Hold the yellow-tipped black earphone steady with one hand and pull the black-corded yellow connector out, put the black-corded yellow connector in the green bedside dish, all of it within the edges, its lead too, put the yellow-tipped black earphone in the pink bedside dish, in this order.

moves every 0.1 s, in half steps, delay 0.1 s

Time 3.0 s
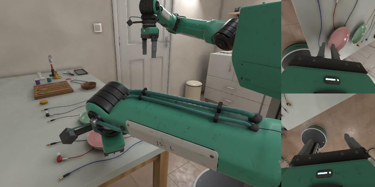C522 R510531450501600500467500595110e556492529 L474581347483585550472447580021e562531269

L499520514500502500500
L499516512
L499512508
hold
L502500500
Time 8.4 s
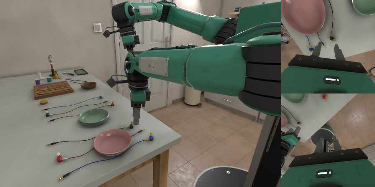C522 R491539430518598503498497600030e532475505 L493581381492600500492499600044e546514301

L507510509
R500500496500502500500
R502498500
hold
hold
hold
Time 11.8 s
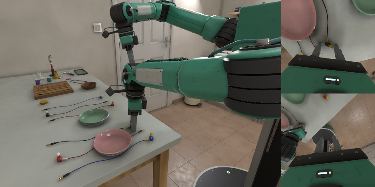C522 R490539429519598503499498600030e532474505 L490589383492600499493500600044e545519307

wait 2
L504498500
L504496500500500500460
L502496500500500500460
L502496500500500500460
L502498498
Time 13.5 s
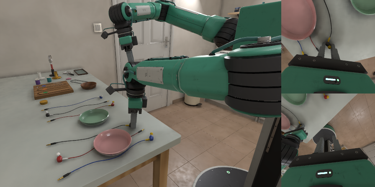C522 R489540426521598503503497600030e528473499 L490587383490600499494500600020e545517305

R479522418505524488500 L492448475503512512500
R476526408505526486500e444494401 L491456469502516518500
R476528404507528487500 L489466465502520522500
R476526402507530487500 L489478465502522522500
R474526401507530487500 L487482465502520522500e516490451
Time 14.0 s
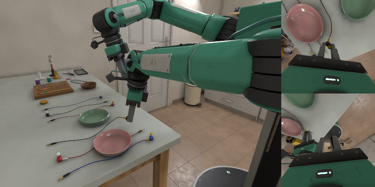C522 R483546406532595503522490597030e517472480 L487577377478597503506498600020e547511296

R474526405505528486500 L489484465504520522500e519488447
R478526410505528488500e469530399 L489482465504520522500e522492450
R479528414505526488500 L491484465502520520500
R483524420505524490500 L490482471502516518500
R490532431505522490500 L494490477503514514500
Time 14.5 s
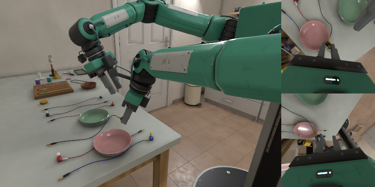C522 R476553382544590499544480588030e507478455 L484572368461591511525499597020e552509282

R495532443503518492500 L495492484501510510500
R498532452503514494500 L499492490501506508500
R501526462502510496500
R502518474502508496500 L502496498
R501508488 L502498498
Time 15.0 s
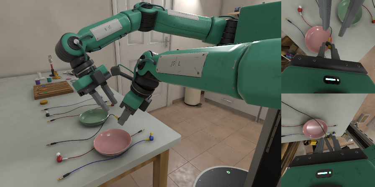C522 R474561367550587495555473579030e504487440 L482571364454587516533500595020e555509276

hold
hold
R504498500
R504498500500500500485
R506504501
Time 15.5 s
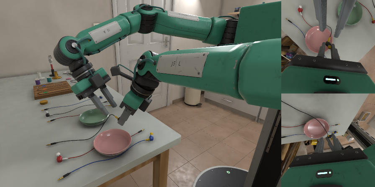C522 R474563366551586495556472578029e504489438 L482571364454587516532500595020e555509276

R508510501498500498500
R512518499499502494500
R516524499501502492500
R516526501
R514522501500500498500e499514494
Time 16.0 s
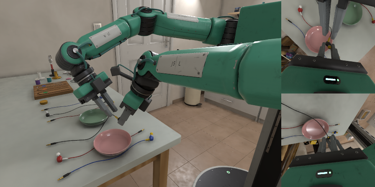C522 R476566366554584494556470578015e503492438 L482571364454587516532500595020e555509276

R510516503e499510494
R508512501e501508494
R506506501
hold
hold
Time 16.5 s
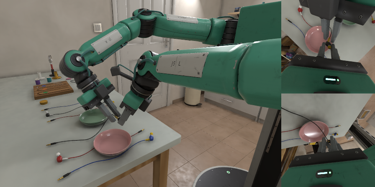C522 R478571366555583494555469578015e503493438 L482571364454587516532500595020e555509276

R502498500500500500485
hold
hold
hold
hold
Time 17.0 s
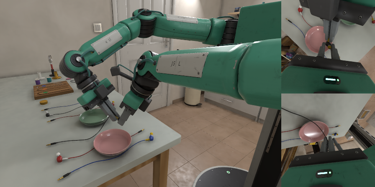C522 R478571366555583494555469578004e503493438 L482571364454587516532500595020e555509276

hold
R502496500500502500500
R498496502500506502500
R496496502502508502500
R494494503502510502500
R494494503502510504500
R492494505502512504500
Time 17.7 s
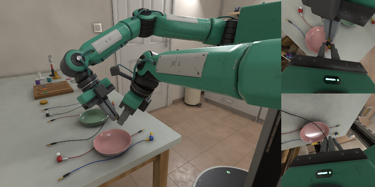C522 R477571366554584491560469574004e503492440 L482571364453587516532500595020e555509276

R492494505504514504500
R492494505504514504500
R498494504502512504500
R500496502502512502500
R500496504502512502500
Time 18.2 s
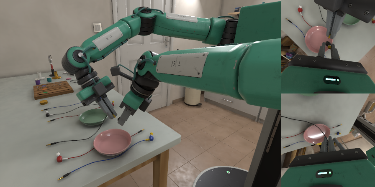C522 R475570367550586487569470565004e504490443 L482571364454587516532500595019e555509276

R497494506502508502500
R495492508500506502500
R493492507
R495494506
hold
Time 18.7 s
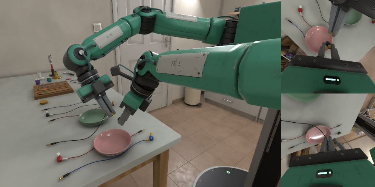C522 R474569369548586485573470562004e504490445 L482571364454587516532500595019e555509276

R502496500
hold
hold
hold
R484480497497500506500
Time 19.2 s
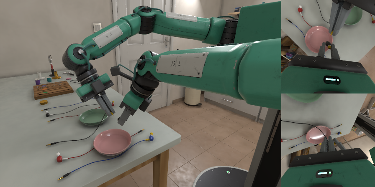C522 R474569369548586485573470562004e504489445 L482571364454587516532500595019e555509276

R464460495493500511500
R445436491488498519500e505476492
R433424490486500525500e505470490
R425414489484500527500e505472488
R423416489484500527500
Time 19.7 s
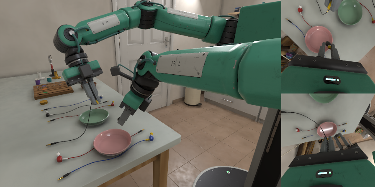C522 R460555367535591477576487564004e505484445 L482571364454587516532500595019e555509276

R423416489484498527500
R423414489484500527500
R423412489484500527500
R425416487484500527500
R433426488486500523500
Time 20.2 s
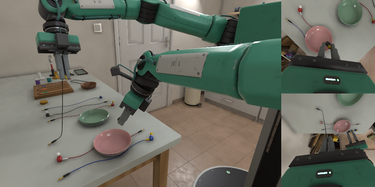C522 R439533365514592464575514565004e506479442 L482571364454587516532500595019e555509276

R448436495488500519500
R484440517495500512500
R518442542e510462543
R539446556502500500500e515456560
R543454558502500498500
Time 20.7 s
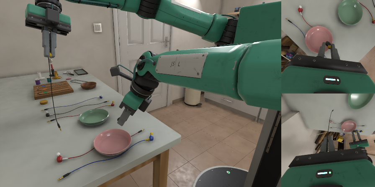C522 R434516371504591459573526564004e509471447 L482571364454587516532500595019e555509276

R541468556504500496500
R537476553504500496500
R539484554504500496500
R539492554
R539502554504500498500
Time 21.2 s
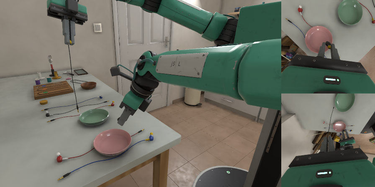C522 R444511385505592461573523564004e514465465 L482571364454587516532500595019e555509276

R539510554504500498500
R539520554504500496500e518500552
R538526551
R533518541504500496500
R523508530
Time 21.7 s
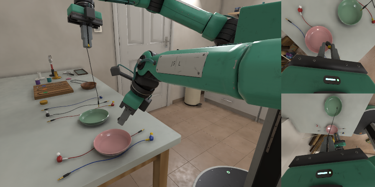C522 R453516399507593464574519564004e520465480 L482571364454587516532500595019e555509276

R513500513
hold
R504498498
hold
hold
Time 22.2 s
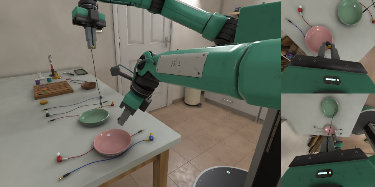C522 R454516401508593465574518565004e520466482 L482571364454587516532500595019e555509276

hold
hold
hold
hold
hold
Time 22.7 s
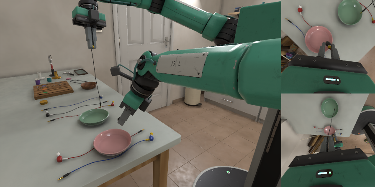C522 R454516401508593465574518565004e521466482 L482571364454587516532500595019e555509276

hold
hold
hold
R506504501502500500500
R506512505504500498500 L502498498
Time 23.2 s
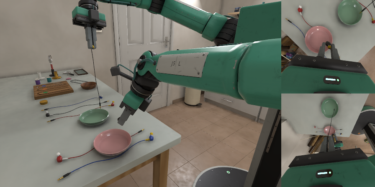C522 R454517401508593465574518565004e521466482 L482571364454587516532500595019e555509276

R488516517
R466518527504500498500
R444520523
R431524508504500498500e465520437
R429526480
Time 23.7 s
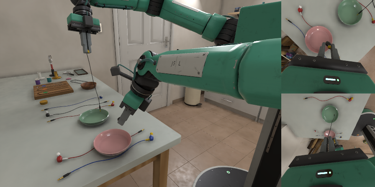C522 R444523406510594468574514565004e516470476 L482571364454587516532500595019e555509276

R436528454504502500500
R454536432504502500500
R475538418504500500500
R506542414504500498500
R533544421
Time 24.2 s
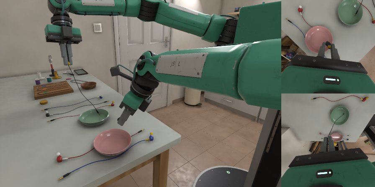C522 R433533389512595471575510565004e507477453 L482571364454587516532500595019e555509276

R558544437502500500500e501498492
R576544454502500500500
R586544481502500498500
R586548506502500498500
R578552527502500498500
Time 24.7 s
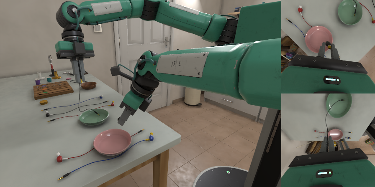C522 R449544379512596473575509565004e509475457 L482571364454587516532500595019e555509276

R571552542502500496500
R558554553504500496500e509526561
R543556562
R526556569504500498500
R514554573e509540553
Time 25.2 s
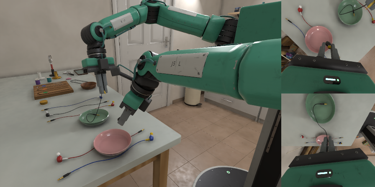C522 R464560394514596476575506565004e513479477 L482571364454587516532500595019e555509276

R497552578502502498500e506552549
R479548576502502498500
R454544564504500498500
R432540544504500498500
R424538517
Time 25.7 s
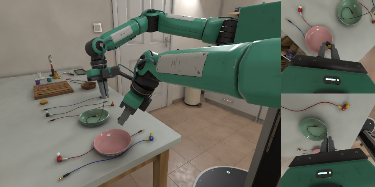C522 R456573411516596478576503565004e513490483 L482571364454587516532500595019e555509276

R428536494504500500500
R451534468
R476532448
R504528434
R520522431e486508451
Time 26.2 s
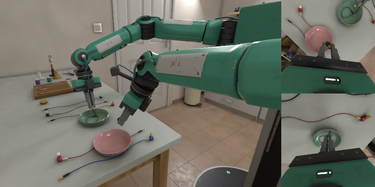C522 R445582405516597480576501565004e507497471 L482571364454587516532500595019e555509276

R518512453500500500500
R510504479
hold
hold
R502496500
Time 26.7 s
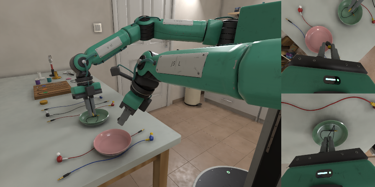C522 R447584397516597480576501565004e505498465 L482571364454587516532500595019e555509276

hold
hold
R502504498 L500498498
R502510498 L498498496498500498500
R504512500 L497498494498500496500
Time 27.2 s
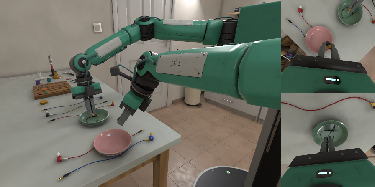C522 R447585397516597480576501565004e505498465 L482571364454587516532500595019e555509276

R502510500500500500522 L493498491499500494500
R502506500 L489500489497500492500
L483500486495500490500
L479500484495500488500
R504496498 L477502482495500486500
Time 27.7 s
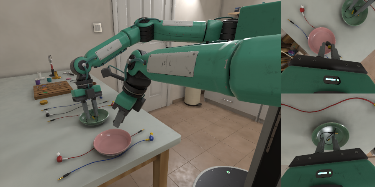C522 R447588397517596479576501565026e505499464 L478571361462592513532500595019e553508279

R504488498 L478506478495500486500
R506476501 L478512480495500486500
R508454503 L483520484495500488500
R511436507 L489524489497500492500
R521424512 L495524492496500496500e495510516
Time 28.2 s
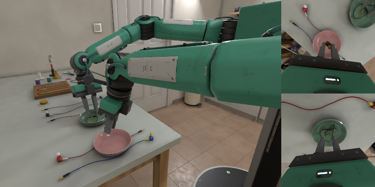C522 R448581397516596479576501565026e506497466 L472575357473596509533500595019e551510284

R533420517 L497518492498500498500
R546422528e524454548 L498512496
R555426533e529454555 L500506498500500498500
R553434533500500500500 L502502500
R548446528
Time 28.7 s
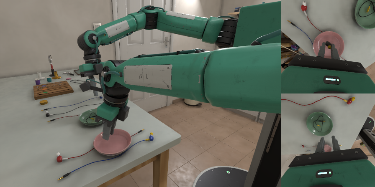C522 R458562404516597479576501565026e512485478 L471579356476597508533500595019e550512286

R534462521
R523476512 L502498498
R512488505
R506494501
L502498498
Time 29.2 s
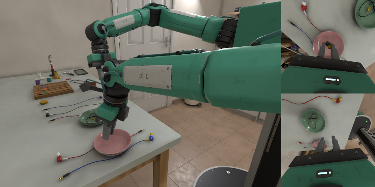C522 R464555408516597479576501565026e517481487 L471579356476597508533500595019e550512286

hold
hold
hold
hold
hold
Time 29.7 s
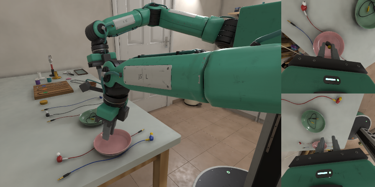C522 R464555408516597479576501565026e517481487 L471579356476597508533500595019e550512286

hold
hold
hold
hold
hold
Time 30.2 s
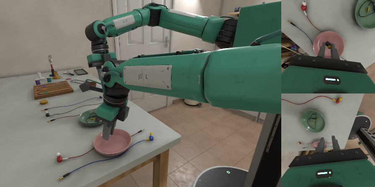C522 R464555408516597479576501565026e517481487 L471579356476597508533500595019e550512286

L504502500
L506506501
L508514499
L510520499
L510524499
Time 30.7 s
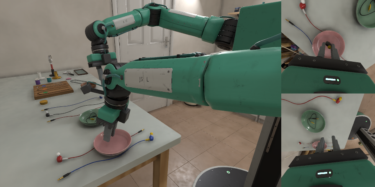C522 R464555408516597479576501565026e517481487 L472582356476597508533500594019e550514286

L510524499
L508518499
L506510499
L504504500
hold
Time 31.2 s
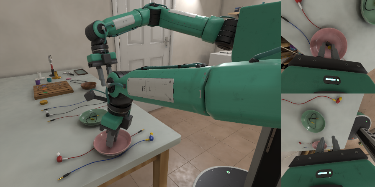C522 R464555408516597479576501565026e517481487 L473587356475597508533500595019e551516286

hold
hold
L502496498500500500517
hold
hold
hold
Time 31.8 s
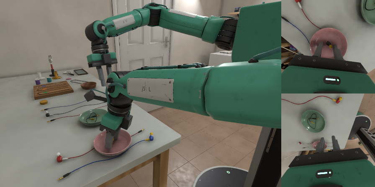C522 R464555408516597479576501565026e517481487 L473587356476597508533500595036e551516286

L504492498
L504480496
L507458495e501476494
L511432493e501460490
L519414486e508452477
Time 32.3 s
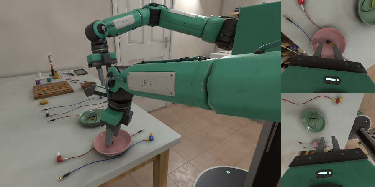C522 R464555408516596479576501565026e517481487 L474579355475597508533501595036e551511284

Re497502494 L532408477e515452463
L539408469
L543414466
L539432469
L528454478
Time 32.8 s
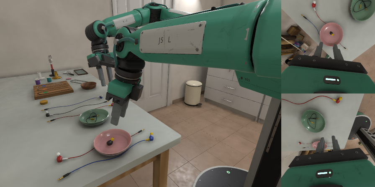C522 R464555408516597479576501565026e517480486 L483557348475597508533501595036e557499272

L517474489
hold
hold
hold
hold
